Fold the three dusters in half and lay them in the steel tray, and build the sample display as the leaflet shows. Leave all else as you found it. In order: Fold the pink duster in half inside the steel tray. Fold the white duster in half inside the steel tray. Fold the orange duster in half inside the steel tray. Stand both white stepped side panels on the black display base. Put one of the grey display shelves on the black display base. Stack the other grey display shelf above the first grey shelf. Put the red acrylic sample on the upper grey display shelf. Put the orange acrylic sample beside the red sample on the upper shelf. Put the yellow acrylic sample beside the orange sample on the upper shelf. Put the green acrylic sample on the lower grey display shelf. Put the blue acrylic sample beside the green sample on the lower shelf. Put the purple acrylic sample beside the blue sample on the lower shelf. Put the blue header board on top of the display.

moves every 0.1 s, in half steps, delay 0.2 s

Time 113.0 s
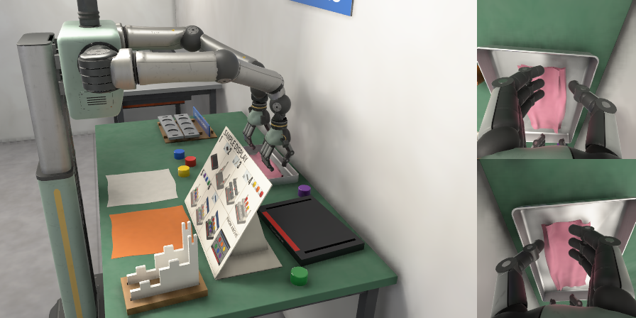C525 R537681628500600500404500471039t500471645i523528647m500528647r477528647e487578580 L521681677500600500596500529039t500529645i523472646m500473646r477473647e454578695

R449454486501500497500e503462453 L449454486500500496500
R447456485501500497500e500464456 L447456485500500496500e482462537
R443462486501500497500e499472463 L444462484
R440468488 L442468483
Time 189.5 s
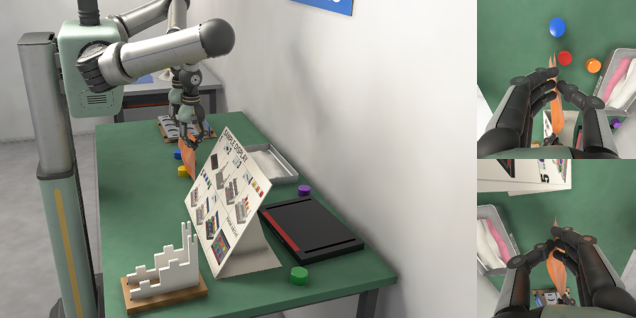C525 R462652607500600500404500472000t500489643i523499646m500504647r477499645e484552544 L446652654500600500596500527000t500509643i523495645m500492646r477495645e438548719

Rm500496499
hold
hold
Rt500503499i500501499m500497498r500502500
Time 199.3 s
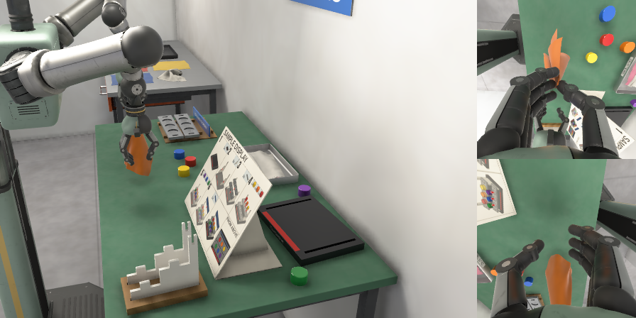C525 R421652579500600500404500471039t500470645i523527647m500528647r477528647e442552516 L407626626500600500596500529000t500509643i523495645m500492646r477495645e387532694

hold
hold
hold
hold
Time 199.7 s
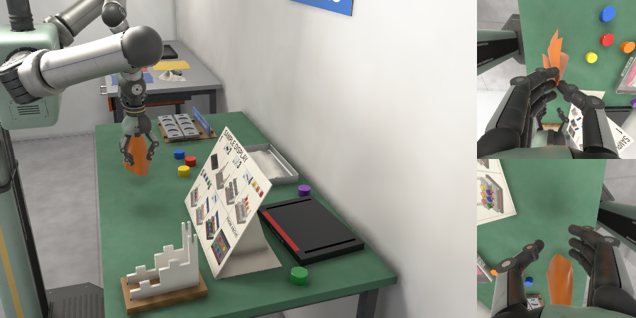C525 R421652579500600500404500471039t500470645i523527647m500528647r477528647e442552516 L407626626500600500596500529000t500509643i523495645m500492646r477495645e387532694

hold
hold
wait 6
R498496501502500499500t500497500i500504500m500503500r500503500 L498496501500496500500
R501496502504500500500 L502494504500492500500
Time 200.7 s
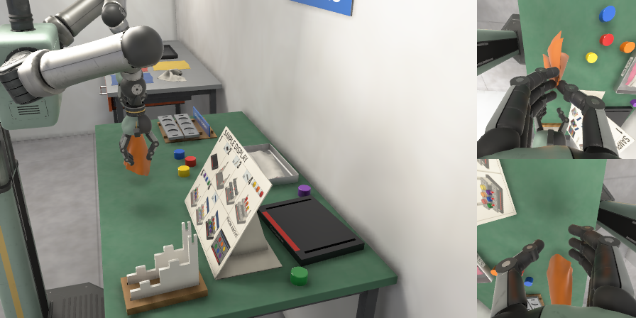C525 R421652579500600500404500471039t500470645i523527647m500528647r477528647e442552516 L407626626500600500596500529000t500509643i523495645m500492646r477495645e387532694

R504494505507500501500m500503500r500503500 L503490507500484500500
R508492507508502503500 L506488508500478500500e487486501
R510488508511502504500 L509486509500472500500e479474498
R511488510512502503500 L512484512500468500500e483480501
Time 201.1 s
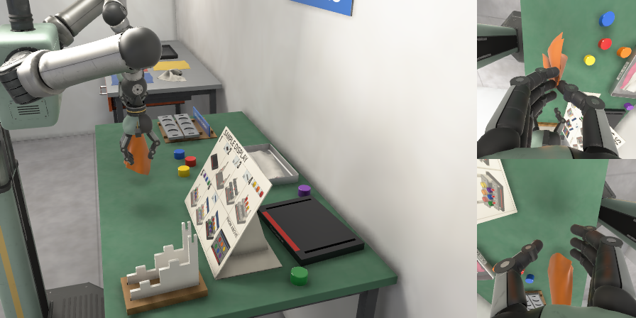C525 R422652580500600504404501471045t500468645i523531647m500531647r477530647e442552513 L408625627500600500593500537000t500509643i523495645m500492646r477495645e386532694

R513488509514500502500 L512482512500466500500
R514488511515500504500 L513482514500466500500
R514488511513502505500 L511482515500466500500
R512488512513502505500 L510482513500466500500
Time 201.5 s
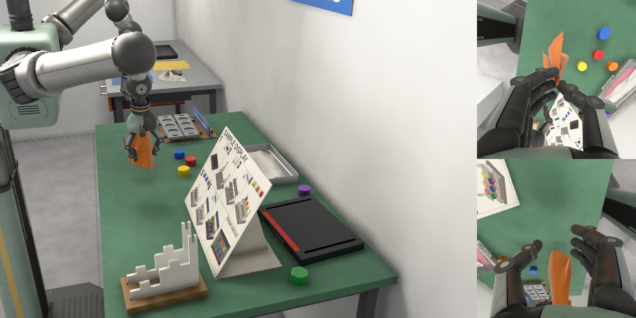C525 R425649582497599513404501472045t500468645i523531647m500531647r477531647e440554506 L411621630500600500582500558000t500509643i523495645m500492646r477495645e382528695

R511488510514502502500 L510482513500468500500e487486500
R511488510514502502500 L513482514500466500500e480476496
R510488508512502503500 L512482512499466498500e484482499
R513488509515500504500 L512482512499466498500
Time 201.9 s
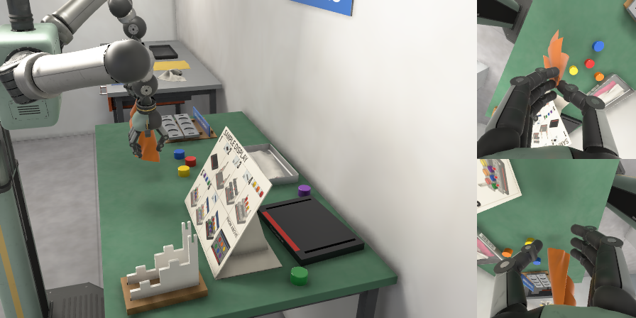C525 R428647585494597523404500474045t500468645i523531647m500531647r477531647e437557499 L414618633500600500564500576000t500509643i523495645m500492646r477495645e380526696

R514488511515500504500 L511484515500468500500
R514488511513502505500 L511482515500468500500
R511490510512502503500 L510484513500466500500e489488496
R510490513514502502500 L510484513500466500500e484480490
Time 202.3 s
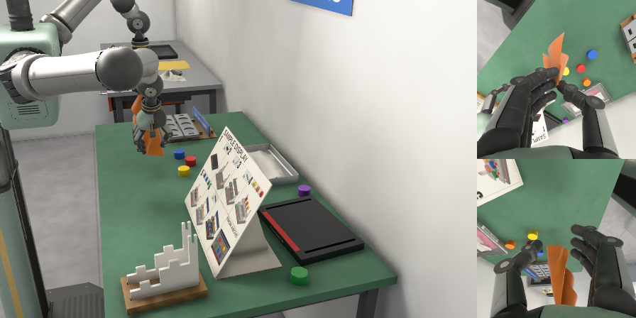C525 R431645587491594532403500474045t500468645i523531647m500531647r477531647e434559492 L417615635500600500546500589000t500509643i523495645m500492646r477495645e377524697

R508490514514502502500 L510486513500466500500e490486493
R508490514515500504500 L509490511500468500500e499498498
R507490516515500504500 L510494513500466500500
R507492516515502504500 L510498513500466500500
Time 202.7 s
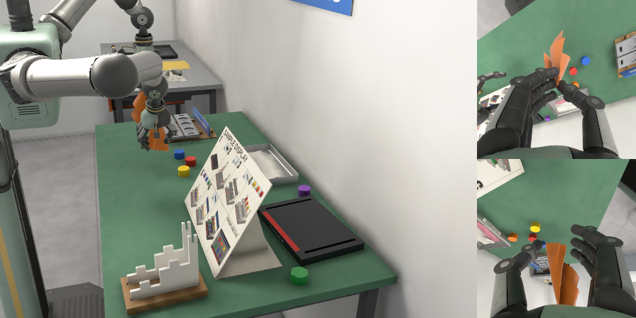C525 R434642590489590542403500475045t500468645i523531647m500531647r477531647e432562488 L420611638500600500519500598000t500509643i523495645m500492646r477495645e375521696

R506492519516502501500 L510498513500468500500
R504492518516500501500 L509496511500468500500e498492495
R504490518515500504500 L508496512500466500500e491484489
R506490517515502504500 L508494512502466499500e495490494
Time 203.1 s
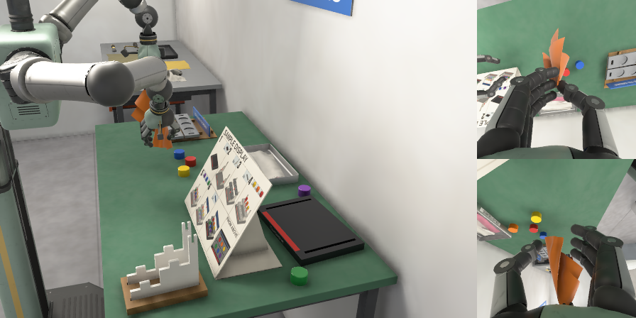C525 R436641594487584553403500476045t500468645i523531647m500531647r477531647e430565484 L423611641500600500494500600000t500509643i523495645m500492646r477495645e375522697

R506492517515502504500 L508496512500468500500e502502499
R506492517516502501500 L509498511500468500500e505506502
R506494519516500501500 L510498513500466500500e506506504
R506492519515500504500 L509496511499466498500e505504502
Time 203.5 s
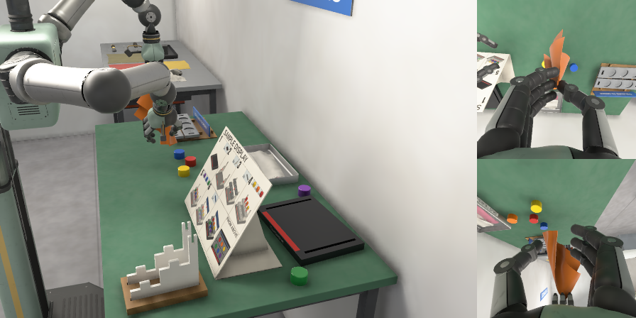C525 R438639598485577562403500477045t500468645i523531647m500531647r477531647e429568482 L425610643500600500469500595000t500509643i523495645m500492646r477495645e374520696

R506492517515502504500 L509496511499466498500
R504492518517502503500 L508496512500468500500
R504492518517500503500 L508496512500466500500e501496493
R506492517514500502500 L509496511500466500500e495488489
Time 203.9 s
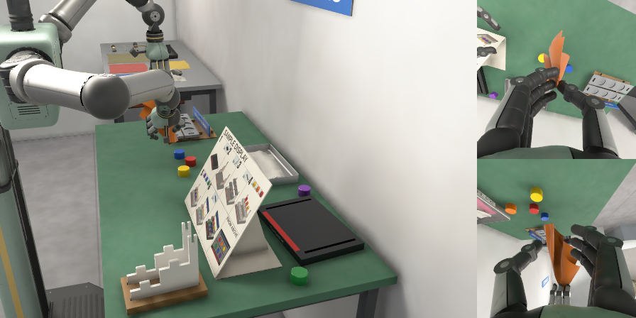C525 R440637602484569570403500477045t500468645i523531647m500531647r477531647e428571481 L428610645500600500446500584000t500509643i523495645m500492646r477495645e374521696

R506492517514502502500 L509496511500468500500e498492492
R506492519517502503500 L508496512500466500500
R505492520515500504500 L508496514500466500500
R506492517515500504500 L510496513500468500500
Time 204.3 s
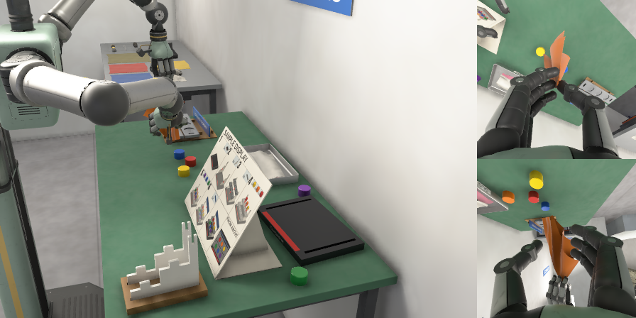C525 R441636606483560578402501478045t500468645i523531647m500531647r477531647e428575480 L431609648500600500426500568000t500509643i523495645m500492646r477495645e374520695

R506492517514502502500 L509498511500468500500
R504492518516502501500 L509496511501466497500
R504492518517500503500 L508496512501466497500
R506492519517500503500 L508496512500466500500e505502498
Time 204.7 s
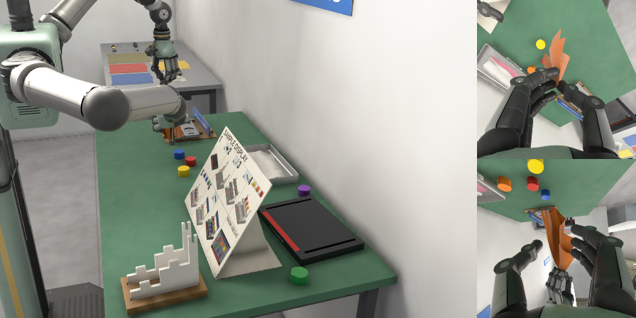C525 R443634610482551584402500478045t500468645i523531647m500531647r477531647e428578480 L433609650499600500412500547000t500509643i523495645m500492646r477495645e375521696

R506492519515502504500 L509496511498466501500e502494490
R505492520515502504500 L510496513500466500500e499488487
R505492520516502501500 L510496513500468500500e500494491
R504492518516502501500 L508496512500468500500e505502496
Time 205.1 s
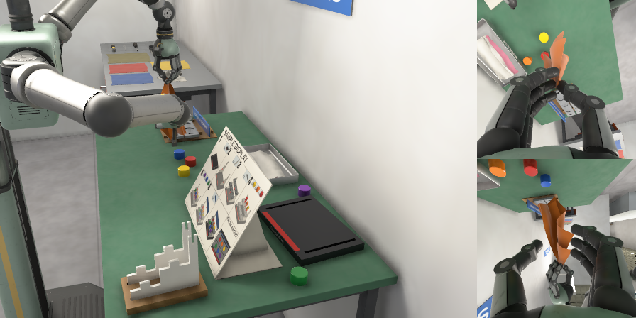C525 R445632614481540590402500479045t500468645i523531647m500531647r477531647e429581481 L436608653500600500403500523000t500509643i523495645m500492646r477495645e375521696

R506492517515500504500 L507498510500466500500e508506498
R506494517515500504500 L509496511500466500500
R504494518514502502500 L509496511500470500500
R504494514512502501500 L506498508499476498500
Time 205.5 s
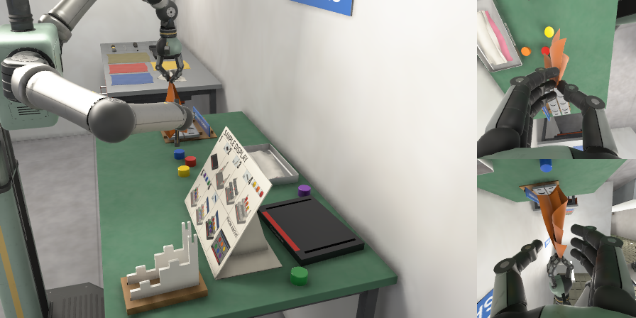C525 R446631618480529594402500479045t500468645i523531647m500531647r477531647e429585482 L438608655500600500400500498000t500509643i523495645m500492646r477495645e375521695

R502494510507500501500 L502498505499482498500
R499496507505500502500 L500498504500488500500
R497498503
R498498501502500499500e504496505
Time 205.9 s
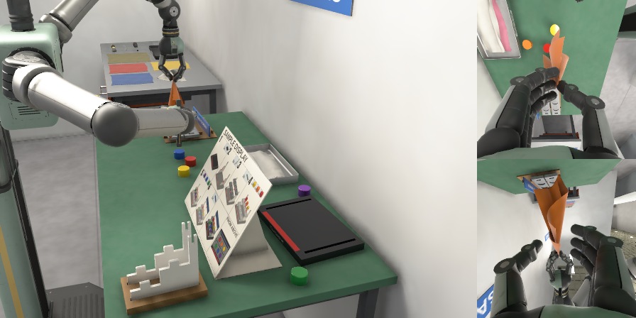C525 R447630621480522595402500480045t500468645i523531647m500531647r477531647e430589484 L440607656500600500402500482000t500509643i523495645m500492646r477495645e376522696

hold
L496498502
hold
hold
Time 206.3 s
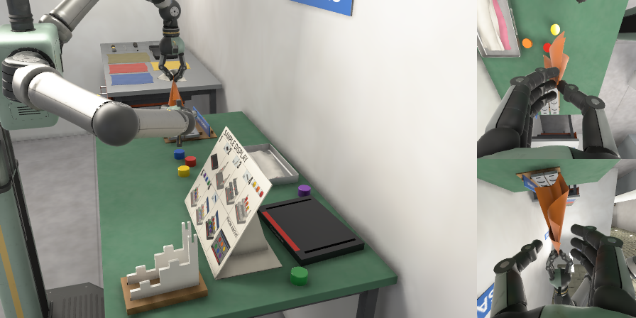C525 R448630621480521596402500480045t500468645i523531647m500531647r477531647e431588484 L440607657500600500402500480000t500509643i523495645m500492646r477495645e376522695

hold
hold
L496498502
hold
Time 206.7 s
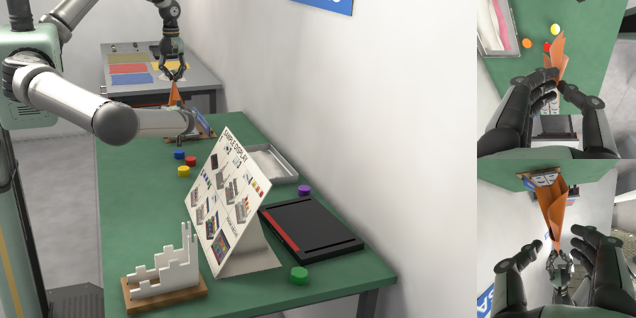C525 R448630621480521596402500480045t500468645i523531647m500531647r477531647e431588484 L440607657500600500402500480000t500509643i523495645m500492646r477495645e376522695

hold
hold
hold
hold
hold
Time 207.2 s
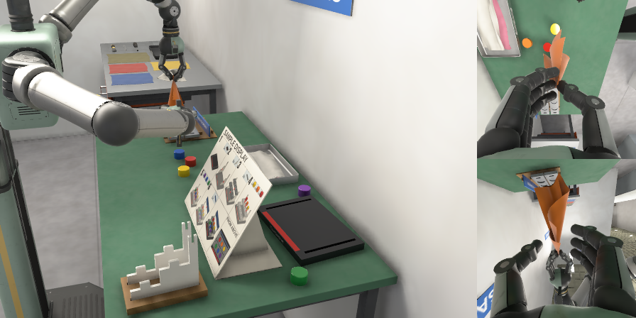C525 R448630621480521596402500480045t500468645i523531647m500531647r477531647e431588484 L440607657500600500402500480000t500509643i523495645m500492646r477495645e376522696

hold
R496500502
R496500506500502500500
R497500512500506500500
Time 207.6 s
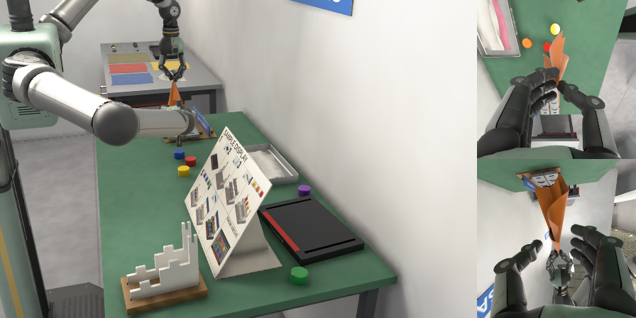C525 R448630621480521596402500480045t500468645i523531647m500531647r477531647e431588484 L440607657500600500402500480000t500509643i523495645m500492646r477495645e376522696

R495502522502510499500
R492504530503514501500
R490506535503516501500
R491506539504516500500
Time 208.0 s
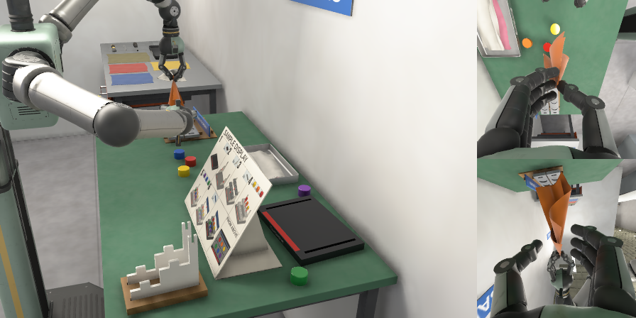C525 R448630623483521596402500483045t500468645i523531647m500531647r477531647e431590486 L440607657500600500402500480000t500509643i523495645m500492646r477495645e376522696

R492506541503514501500
R495504537502510499500
R495504533
R496504530500502500500
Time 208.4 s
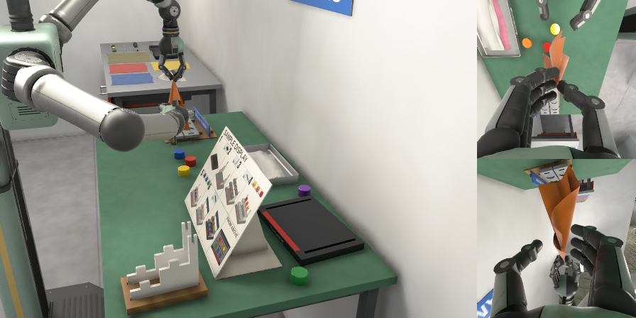C525 R446632632495518598400499495045t500468645i523531647m500531647r477531647e433594490 L440607657500600500402500480000t500509643i523495645m500492646r477495645e376522696

R496504526500502500500
R498502521
R496500515
R498500510
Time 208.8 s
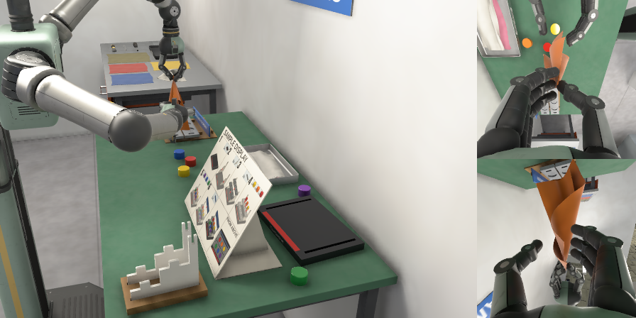C525 R446633639497518598400500497045t500468645i523531647m500531647r477531647e436597495 L440607657500600500402500480000t500509643i523495645m500492646r477495645e376522696

hold
hold
hold
Ri500499500m500499500r500499500
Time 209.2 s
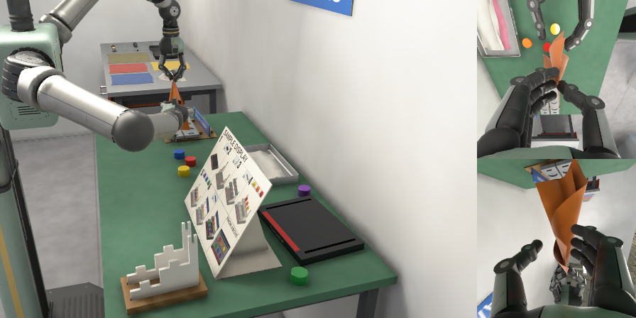C525 R446633641498518598400500498045t500468645i523531647m500531647r477531647e437598498 L440607657500600500402500480000t500509643i523495645m500492646r477495645e376522696

Rt500504500i500496500m500496500r500496500
Rt500507500i500492500m500492500r500492500
Rt500510500i500490500m500490500r500490500
Rt500512500i500488500m500489500r500489500
Rt500511500i500489500m500489500r500489500
Rt500503499i500498499m500498499r500498499
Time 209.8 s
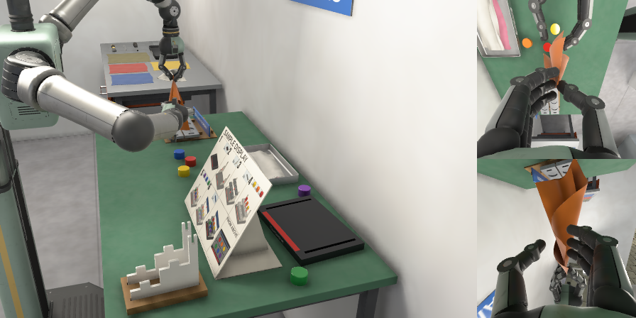C525 R446633641498518598400500498034t500473645i523525647m500525647r477524647e437598498 L440607657500600500402500480000t500509643i523495645m500492646r477495645e376522696

Rt500500501i500499500m500499500r500499500
Rt500502500i500497500m500498500r500498500
Rt500504500m500496500r500496500
Rt500502500i500499500m500499500r500499500
Rt500510496i500495498m500495498r500495498
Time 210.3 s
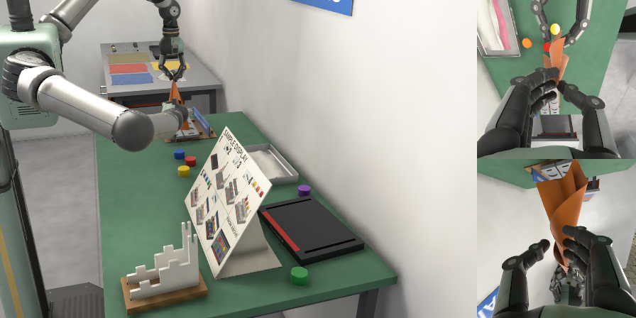C525 R446633641498518598400500498019t500480645i523517647m500517646r477517647e437598498 L440607657500600500402500480000t500509643i523495645m500492646r477495645e376522696

Rt500501500i500499500m500499500r500499500
Rt500503499i500498500m500499500r500498500
Rt500508497i500495499m500496499r500496499
Rt500499501i500501500m500500501r500500501
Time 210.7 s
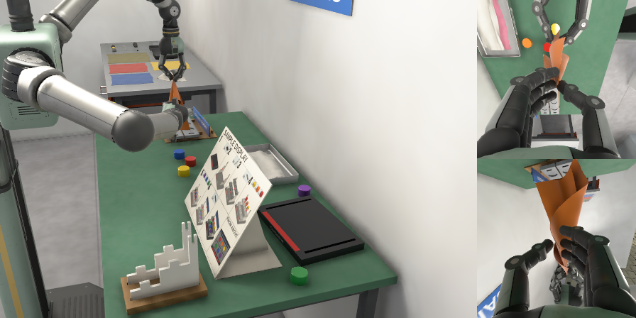C525 R446633641498518598400500498008t500487643i523513646m500513645r477513646e437598498 L440607657500600500402500480000t500509643i523495645m500492646r477495645e376522696

Rt500502500i500498500m500499500r500499500
Rt500495503i500503501m500502501r500502501
hold
hold
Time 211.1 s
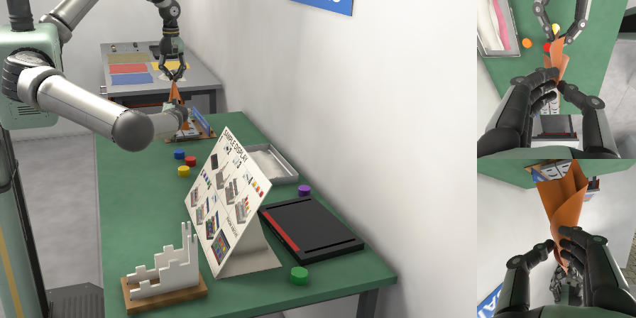C525 R446633641498518598400500498006t500488643i523511646m500512646r477512646e437598498 L440607657500600500402500480000t500509643i523495645m500492646r477495645e376522696

Rt500500501i500499500m500500501r500499500
Rt500504500i500495500m500496500r500496500
Rt500506500m500495500r500495500
Rt500506500i500495500m500494500r500495500
Rt500506500i500495500m500495500r500495500
Rt500506500i500495500m500495500r500495500
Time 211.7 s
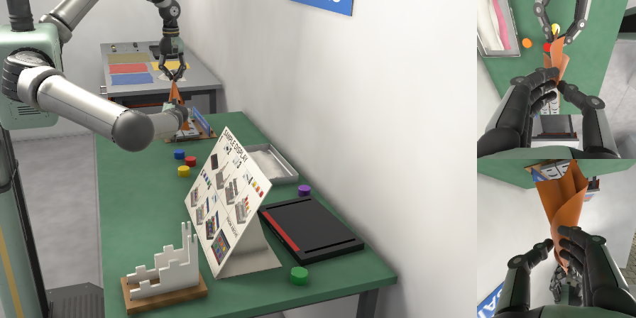C525 R446633641498518598400500498005t500488645i523510647m500511647r477510647e437598498 L440607657500600500402500480000t500509643i523495645m500492646r477495645e376522696

Rt500506499i500495500m500494499r500495500
Rt500507499i500495500m500493499r500495500
Rt500505498i500499499m500496498r500499499
Rt500509496i500498499m500493497r500498499
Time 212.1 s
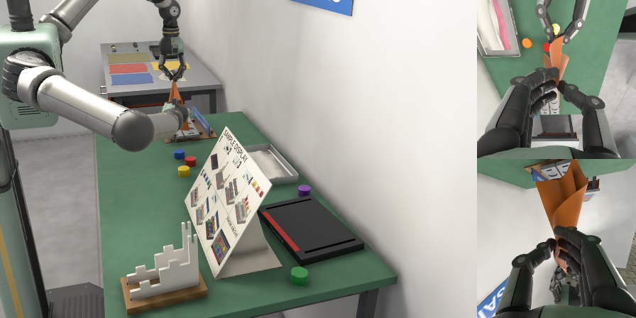C525 R446633641498518598400500498000t500492646i523504647m500508648r477505647e437598498 L440607657500600500402500480000t500509643i523495645m500492646r477495645e376522696

Rt500511495i500497499m500491497r500497499
Ri500497499m500491497r500496499
hold
hold
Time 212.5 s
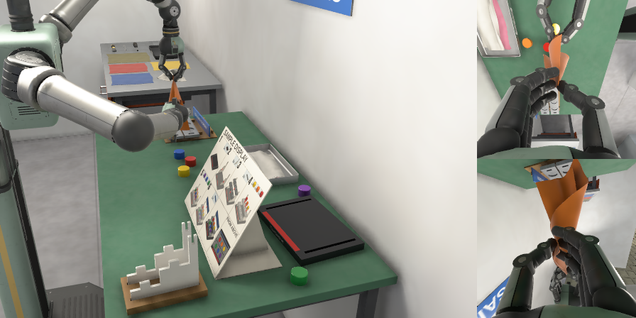C525 R446633641498518598400500498000t500493646i523501646m500509648r477503646e437598498 L440607657500600500402500480000t500509643i523495645m500492646r477495645e376522696

R499496498e503492503
R499490494500498500500 L496498500497500497500
R499484489500496500500 L496500500492500497500
R500478487500496500500 L496500502488500497500
